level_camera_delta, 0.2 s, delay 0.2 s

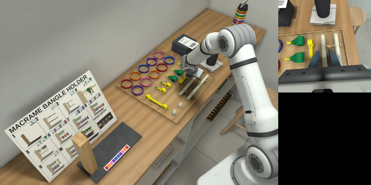R 318 959 952, 36 82 44, 78 0 -63, 31. Base. Camera 1015, 0 76 65, 100 0 0

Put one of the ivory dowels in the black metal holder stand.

R498530502501499500500
